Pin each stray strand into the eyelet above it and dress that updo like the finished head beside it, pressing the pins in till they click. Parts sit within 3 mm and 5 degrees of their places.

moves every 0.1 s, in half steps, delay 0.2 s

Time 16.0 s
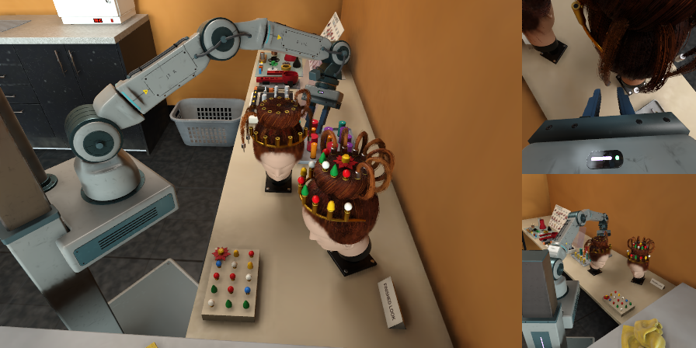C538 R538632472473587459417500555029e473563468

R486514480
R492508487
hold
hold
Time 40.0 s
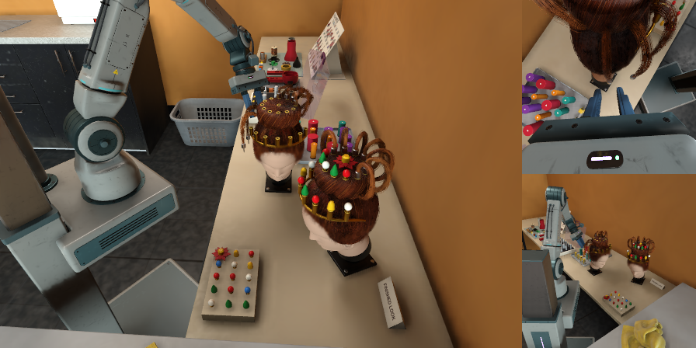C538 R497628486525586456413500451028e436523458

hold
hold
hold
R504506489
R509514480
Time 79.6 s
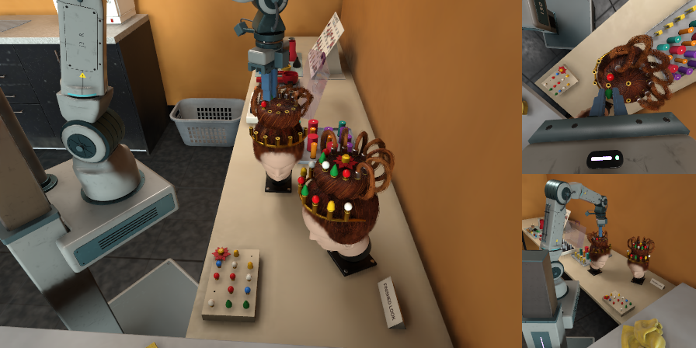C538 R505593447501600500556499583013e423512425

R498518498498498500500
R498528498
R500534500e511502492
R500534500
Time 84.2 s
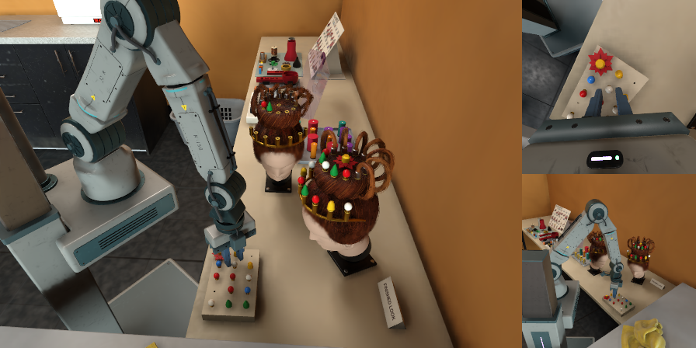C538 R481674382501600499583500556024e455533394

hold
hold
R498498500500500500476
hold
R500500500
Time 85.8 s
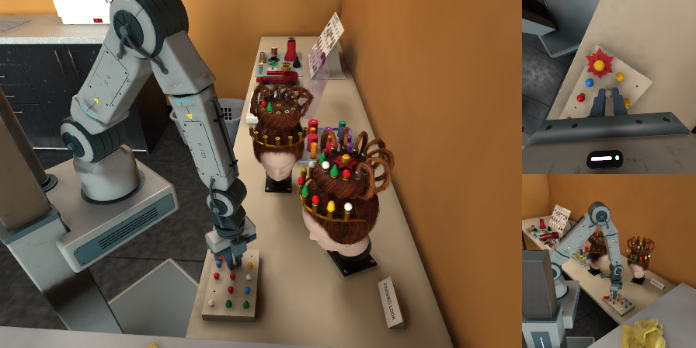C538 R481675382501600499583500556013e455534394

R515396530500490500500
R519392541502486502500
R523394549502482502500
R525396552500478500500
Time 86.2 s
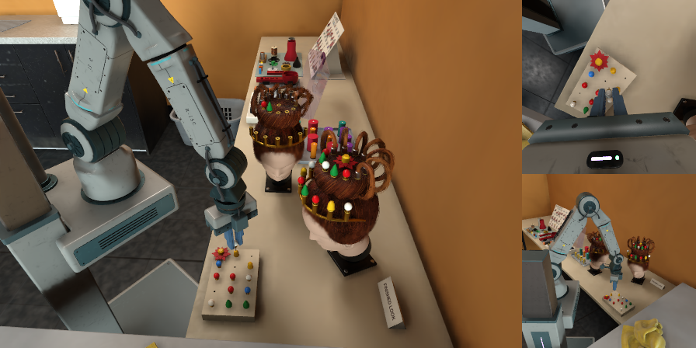C538 R483657385501600499580500559013e442522401

R528398556500474500500
R531400560500472500500
R531402562500468502500
R531404564500466502500
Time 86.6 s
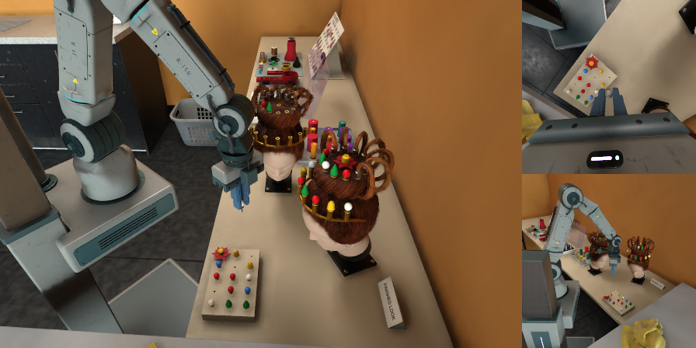C538 R488634397501600499570500572013e427514412

R532408568502466500500
R535412571502468500500
R535416575500470500500
R538420579500474500500
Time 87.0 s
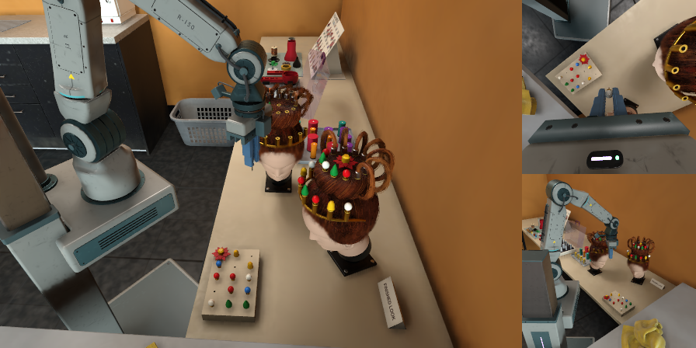C538 R494613411501600499551500586013e419511418

R541426584500478500500
R542436588500482500500
R541458586502486500500
R536480577502490500500
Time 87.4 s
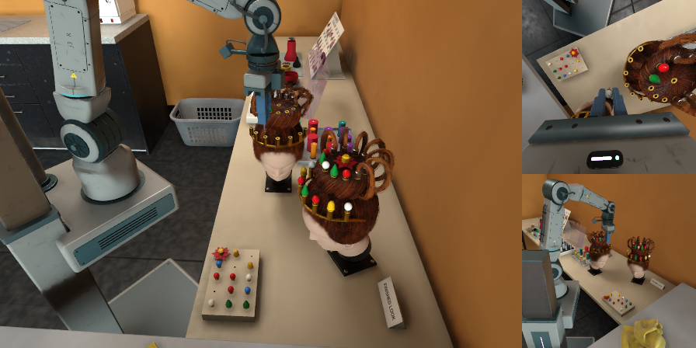C538 R502596428501600499533501595013e419511422

R525504552500492500500
R513522530
R506518513
R501506504
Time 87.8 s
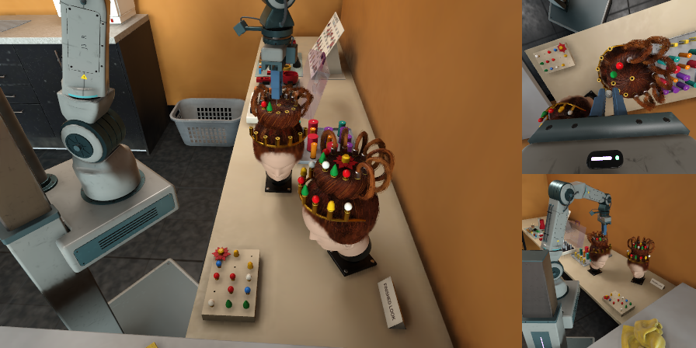C538 R510591444501600499524501597013e427513423

hold
hold
R500510498
R500518498
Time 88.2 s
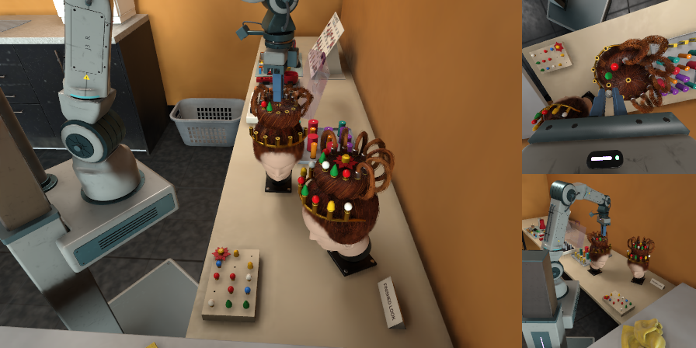C538 R510593445501600499524501597013e428513423

R500528498
R500534500
R500534500
R500530500
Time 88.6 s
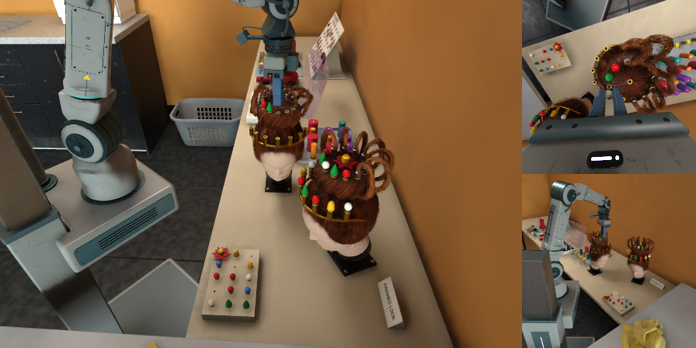C538 R510596445501600499524501597013e429513423

R500522498
hold
R500514498500500502500
hold
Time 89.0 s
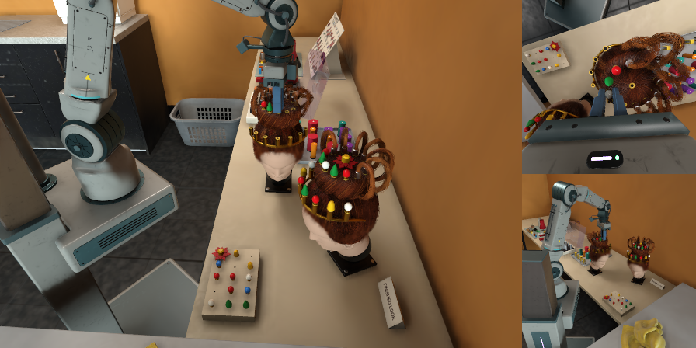C538 R510600445502600499524500597013e430514423

hold
R500506500
R500500500500500502510
R500498500500500502508
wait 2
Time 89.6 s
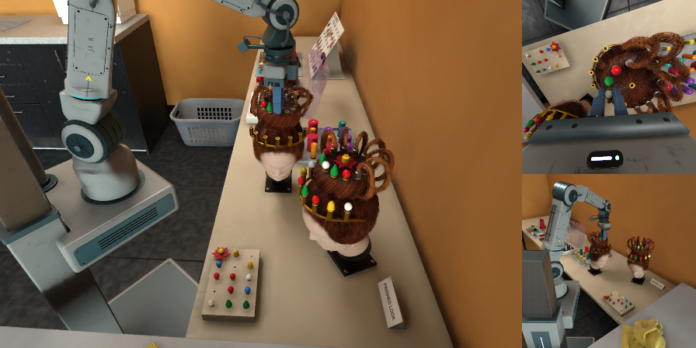C538 R510600445501600500524500597022e430514423

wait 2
R500478500
R500458498
R494454489500502498500
R489464473500504500500
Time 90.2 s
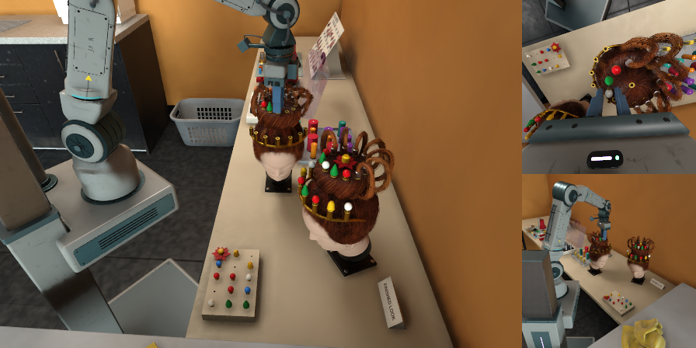C538 R510599445500600500524500597021e430514423

R478488445500510500500
R470512418500514500503
R465534403500520500500
R466550396500526500500
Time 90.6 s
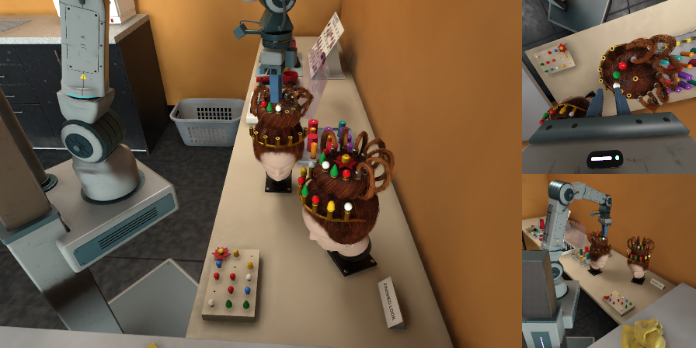C538 R508592439501600500527500596021e424512423

R470562396500532500500
R470566400500538500500
R473570403500544500500
R475574405500548500500
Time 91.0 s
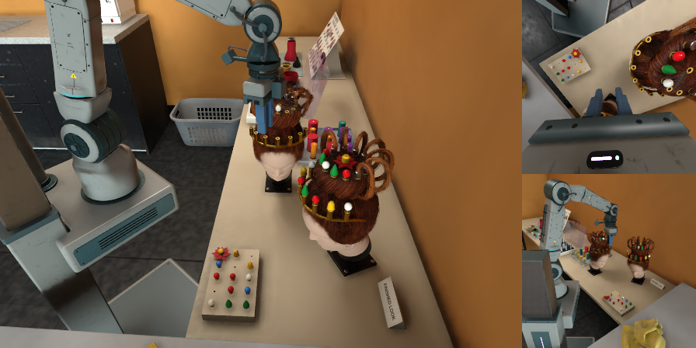C538 R501601417501600500545500589024e419511420

R477578404500550500500
R480580406498552500500e535516457
R480582410498552500500
R483584412500552500500
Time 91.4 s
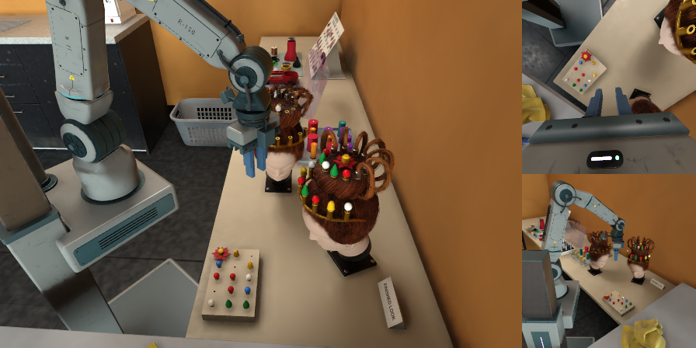C538 R496617396501600500573499569024e423512415

R483588416500548500500
R486590417498542500500
R488592421498536500500
R491594424500530500500
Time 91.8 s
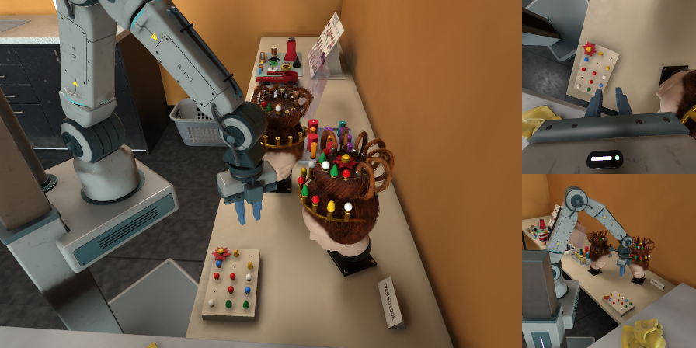C538 R492638375501600500594499533024e437520401

R492598428500524500500
R493596438498520498500
R495578458498514498500
R498554476500508500500
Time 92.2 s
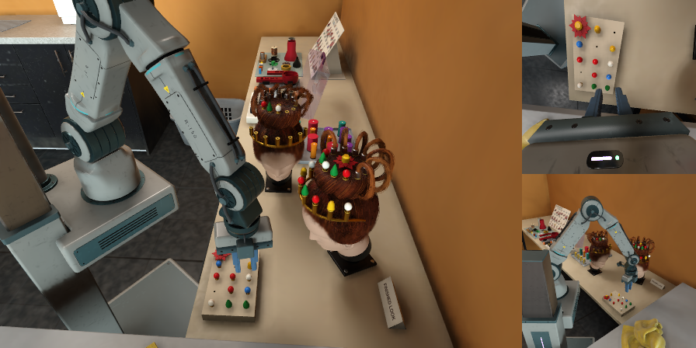C538 R490656361500600500599500514024e446528390

R500528490500504500500
R502510498
R500500502
hold
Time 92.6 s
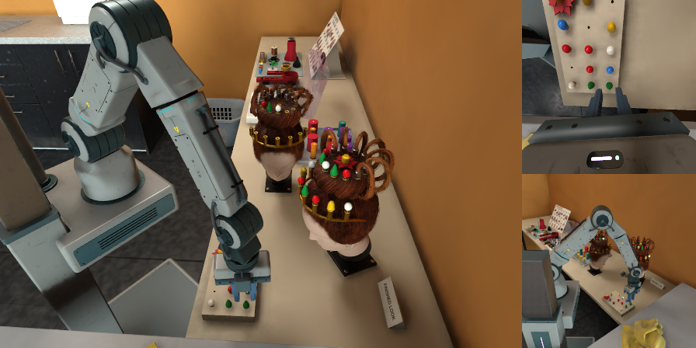C538 R490669354500600500600500507024e452537383

R500502500
R500514500
R500530500
R500538500
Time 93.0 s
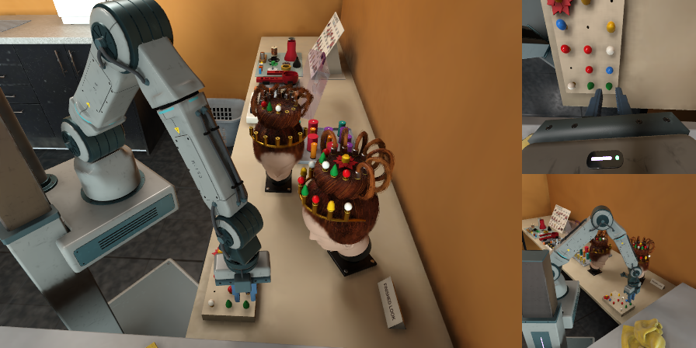C538 R490669354501600500600499506024e452537383

R500534500
R500520502
hold
hold
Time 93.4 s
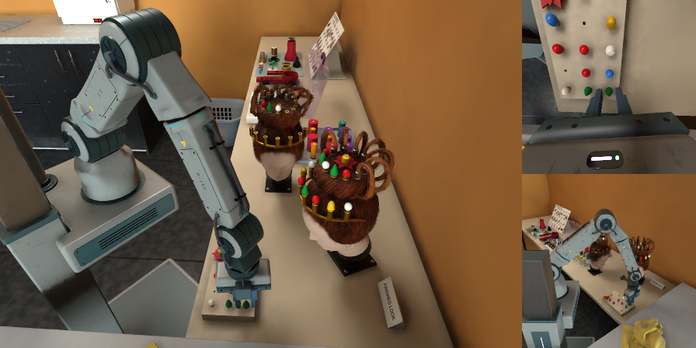C538 R490676354501600500600499507024e455541380

R498500500500500500476
hold
hold
hold
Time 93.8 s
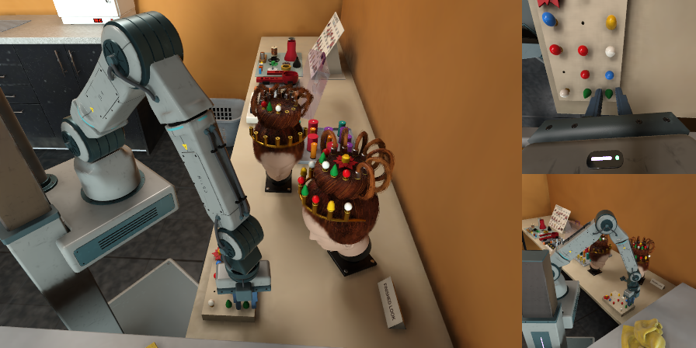C538 R490677354501600500600499507014e456542380

hold
hold
R500476500
R500448502
R498418513500504500500
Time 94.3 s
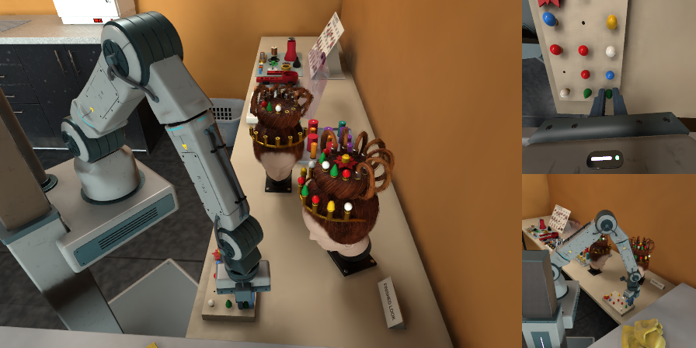C538 R490677354501600500600499507013e456542380

R499400527500510500500
R500390545500516500500
R500390561500520500500
R504394572500524502500
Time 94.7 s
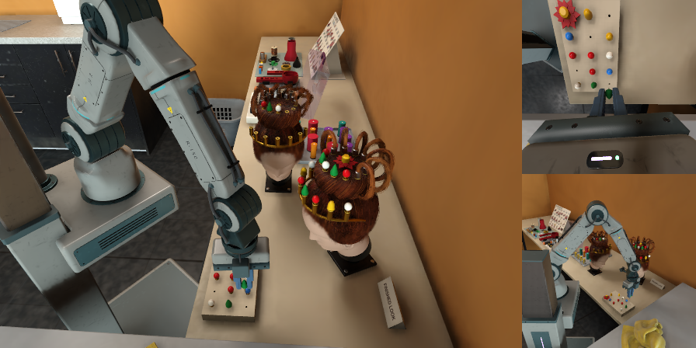C538 R489658358501600499600499502013e448531387

R512398579500528502500
R516404582500534500500
R519408584500540500500
R521410588502544500500
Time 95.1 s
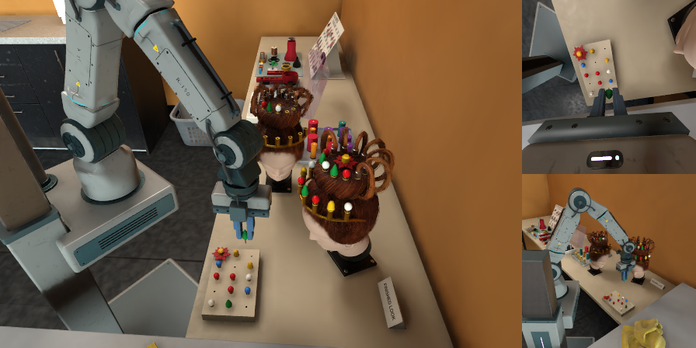C538 R491633376501600499598499479013e433517408

R526412591502546500500
R528416593502548502500
R532418594500548502500
R535422595500546500500
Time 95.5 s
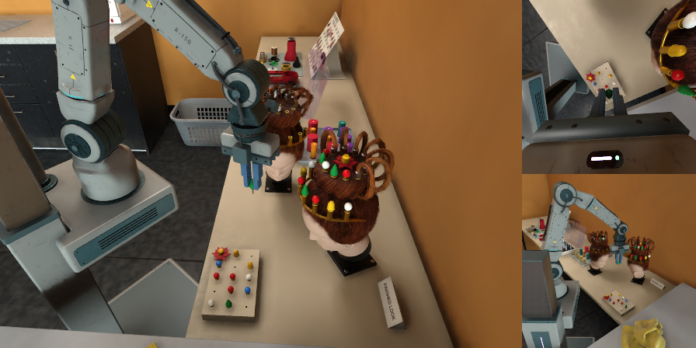C538 R495616393501600499587499451013e425513416

R535426597500544500500
R537430599502540500500
R542434602502534500500
R545442606502530500500
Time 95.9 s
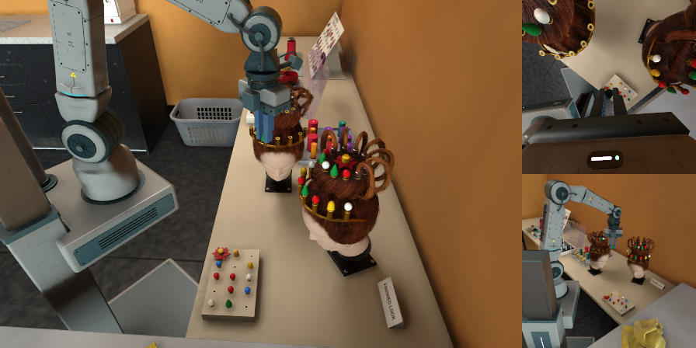C538 R502599414501600499567499425013e420511422

R545454606500524500500
R543476594500518500500
R538498579500514500500
R525522550502510500500
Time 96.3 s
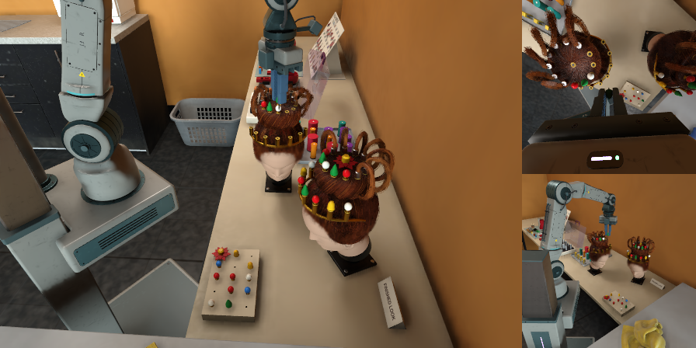C538 R511588436501600499550499414013e425512427

R513534526502506500500
R504524510
R500510502
hold
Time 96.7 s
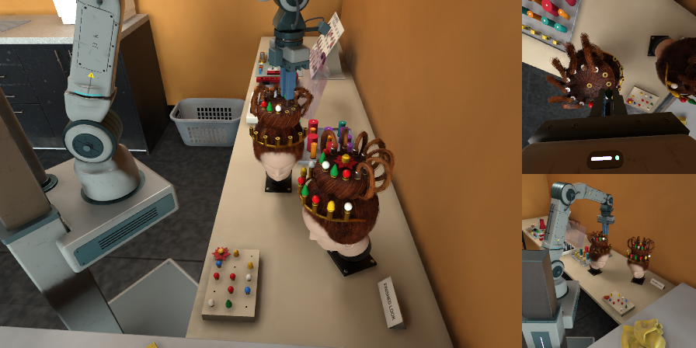C538 R516592446500600500544500410013e432515430

hold
R500508498
R502516498
R502526498
R500532500
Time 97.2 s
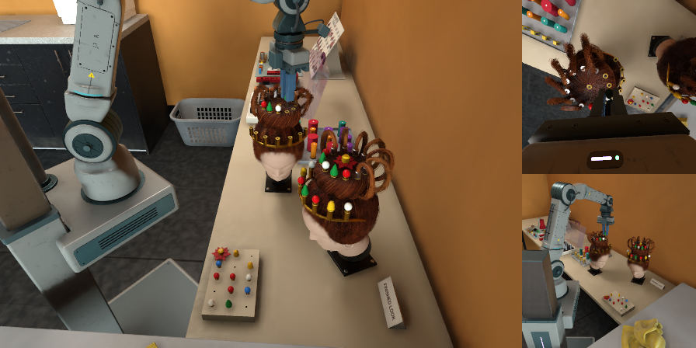C538 R516594446501600500544500410013e432515430

R500534500
R500532500
R500522500
hold
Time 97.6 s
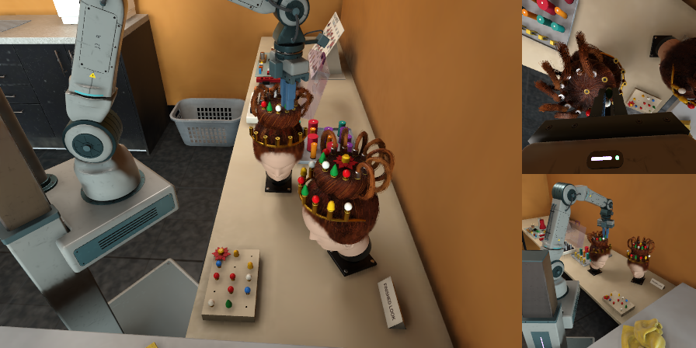C538 R516599446501600500545500410013e434515430

R500514500
hold
R500512500
R500506500
R500502500500500500510
R500500500500500500508
hold
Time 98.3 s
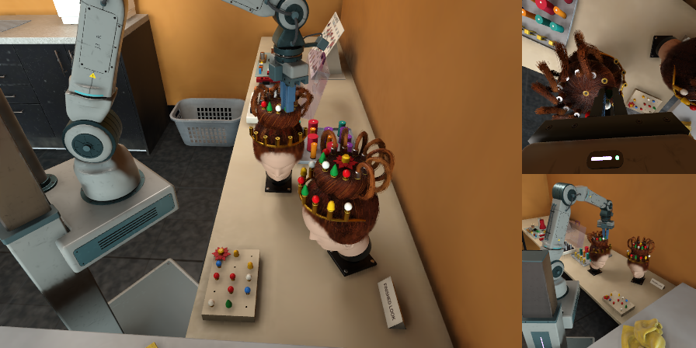C538 R516600446501600500544499410013e434516430

hold
hold
hold
R500476500
R500454498
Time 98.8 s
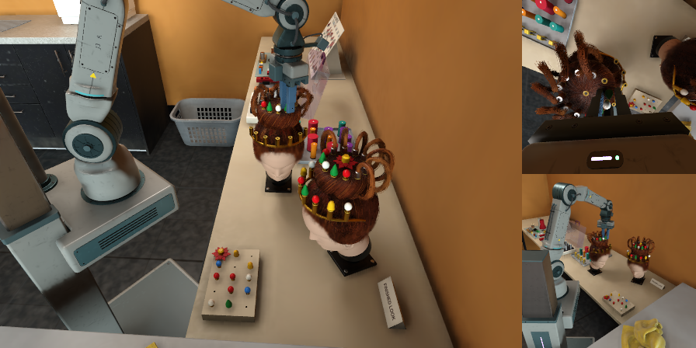C538 R516601446501600500544499410021e434516430

R494448487
R487460472
R474486444500498500500
R461514417500496500503
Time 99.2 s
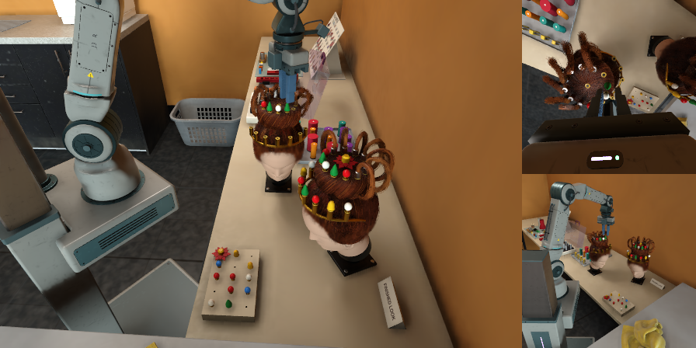C538 R515592444501600500545499410021e431515430

R453542405500496502500
R453560403500494502500
R455572404500492500500
R456578408498492500500
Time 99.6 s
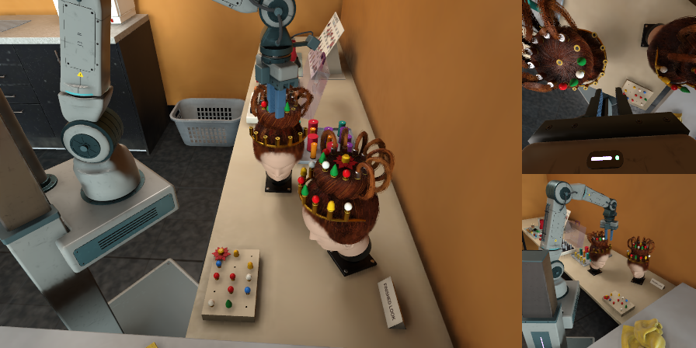C538 R506599424501600500548500412024e423512425

R457584414498490500500
R459590416500490500500
R460592420500490500500
R460594422500490500500
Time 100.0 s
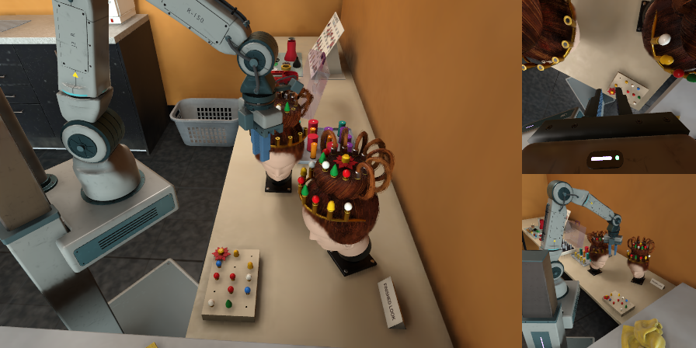C538 R497617405501600500554500416024e424512421

R461598426498490500500
R463600427498490500500
R464602433500492498500
R466604435500494498500
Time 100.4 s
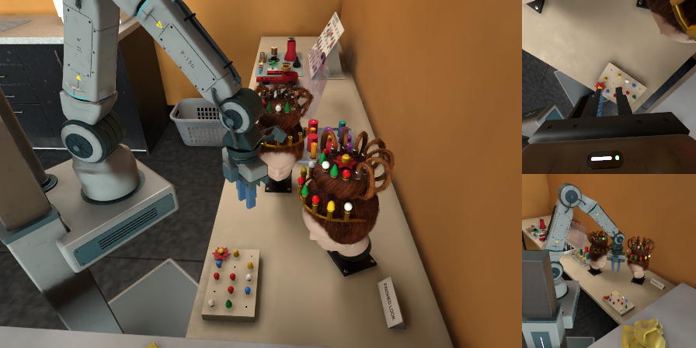C538 R490635391500600500559500419024e431515416

R467606441500494500500
R473602448
R479584463498498500500
R488560480
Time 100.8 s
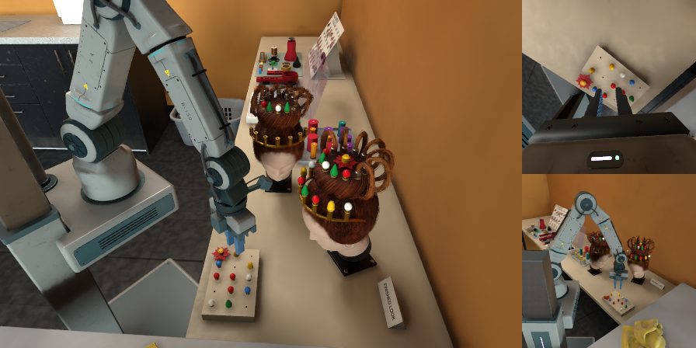C538 R483658377501600500563500422024e444523404

R495532493
hold
hold
R500498502500498500500
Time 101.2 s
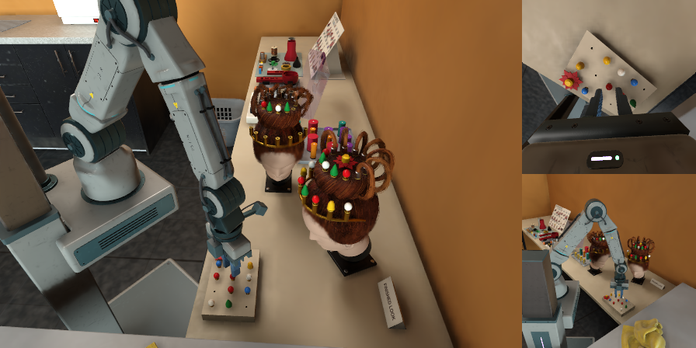C538 R481669373501600499564499423024e452531395

hold
hold
R500516500
R500532500
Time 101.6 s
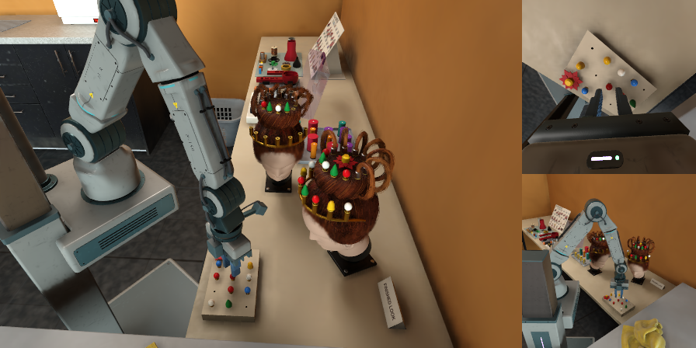C538 R481669373501600499564499423024e452531395

R500538498
R500534498
R498520500
hold
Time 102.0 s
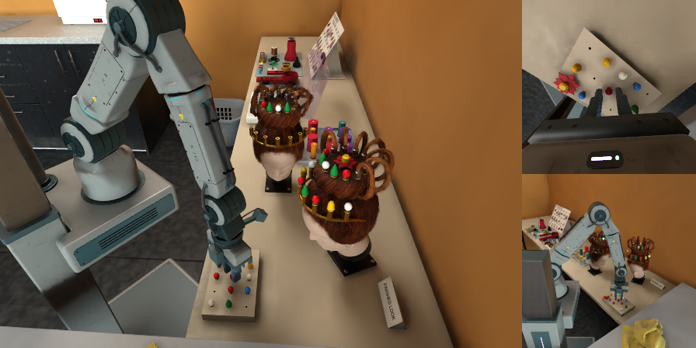C538 R481675373500600499564499423024e455534393

R500500500
R500500500502500500476
hold
hold
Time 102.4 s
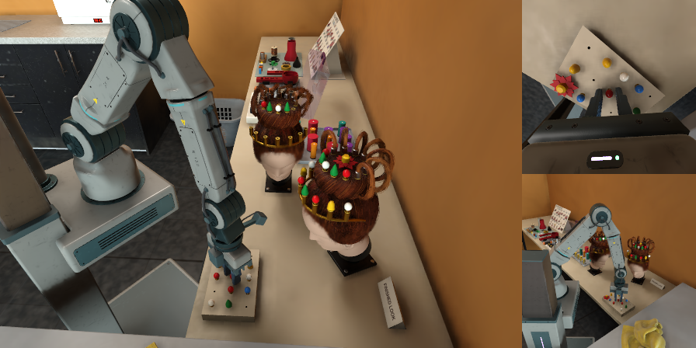C538 R481677373501600500564500423023e456536391

hold
hold
hold
R500476500
R502448502
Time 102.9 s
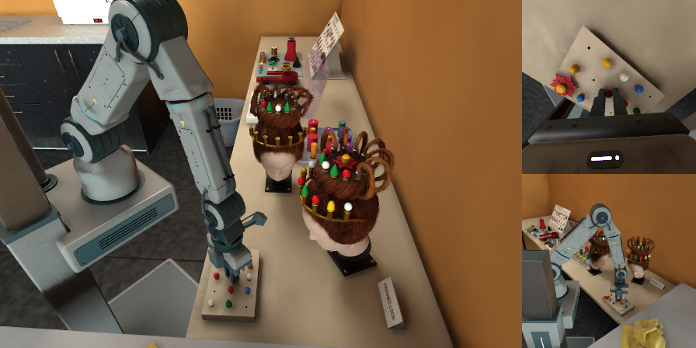C538 R481677373501600500564500423013e456536391

R507422515
R511408531500498500500
R520396547498496500500
R527392560500496500500
